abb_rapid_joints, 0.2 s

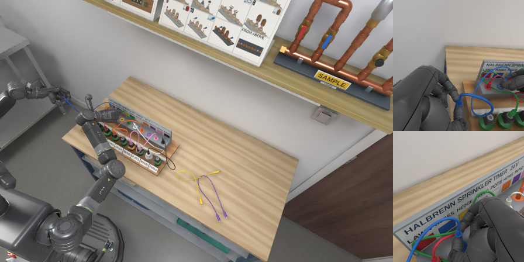R joints 74 -1 -55 70 2 -96 123, 693 -6 947, 60 28 -75, 42 -91 0, 2, tips 18 34 106, 19 57 108, 6 45 63, -10 42 56, -22 42 51. L joints 74 50 -44 91 85 -65 47, 600 197 1034, 0 -69 -72, -100 0 0, 1, tips 16 -35 106, 18 -57 109, 7 -45 63, -10 -43 56, -22 -42 51. Torso joints 221. Base. Camera 26 -623 2035, 55 10 -83, 32 -94 10
T_ROB_R: MoveAbsJ [74.1,-1.2,-54.8,69.7,1.7,-95.7,122.6], vmax, fine, tool0;
T_ROB_R: g_MoveTo 1.6;
T_ROB_R: Set_thumb [17.9,34.0,106.2];
T_ROB_R: Set_index [18.6,56.5,108.1];
T_ROB_R: Set_middle [6.5,44.7,62.6];
T_ROB_R: Set_ring [-10.4,42.0,56.5];
T_ROB_R: Set_little [-21.8,41.6,51.4];
T_ROB_L: MoveAbsJ [74.4,49.7,-43.5,90.7,84.9,-64.6,46.6], vmax, fine, tool0;
T_ROB_L: g_MoveTo 1.3;
T_ROB_L: Set_thumb [16.2,-35.0,106.1];
T_ROB_L: Set_index [18.2,-57.5,108.9];
T_ROB_L: Set_middle [6.6,-45.2,62.8];
T_ROB_L: Set_ring [-10.3,-42.6,55.9];
T_ROB_L: Set_little [-22.2,-42.2,50.8];
Set_torso [220.5];
Set_base [0.0,0.0,0.0];

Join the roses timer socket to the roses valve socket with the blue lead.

T_ROB_R: MoveAbsJ [74.2,-1.2,-54.8,69.7,1.8,-95.7,122.5], vmax, fine, tool0;
T_ROB_R: g_MoveTo 0.0;
T_ROB_R: Set_thumb [18.9,45.8,99.8];
T_ROB_R: Set_index [21.5,44.7,100.7];
T_ROB_R: Set_middle [6.5,44.7,62.5];
T_ROB_R: Set_ring [-10.6,42.2,56.2];
T_ROB_R: Set_little [-21.1,40.7,52.0];
T_ROB_L: g_MoveTo 0.0;
T_ROB_L: Set_thumb [16.7,-40.8,103.2];
T_ROB_L: Set_index [19.3,-51.3,105.6];
T_ROB_L: Set_middle [6.6,-44.4,62.5];
T_ROB_L: Set_ring [-10.7,-42.1,55.8];
T_ROB_L: Set_little [-21.8,-42.2,50.7];
Set_base [0.1,-0.3,0.0];
